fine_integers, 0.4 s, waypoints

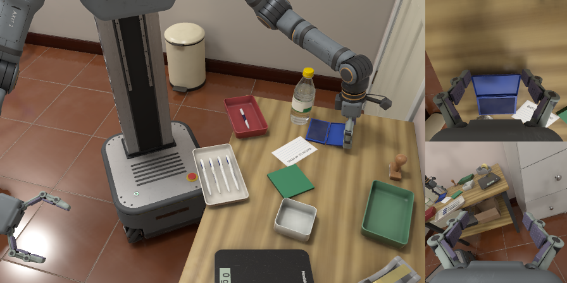R 570 -316 716, 56 78 -28, 68 -62 -40, 106. L 479 526 639, 11 12 -99, 74 -67 0, 100. Camera 1108 -155 1435, -67 25 -70, 36 93 -1
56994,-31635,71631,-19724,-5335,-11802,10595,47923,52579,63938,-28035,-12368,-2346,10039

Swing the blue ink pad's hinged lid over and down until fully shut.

56992,-31635,71643,-19711,-5341,-11814,10597,47860,52503,63664,-28118,-12392,-2142,10600
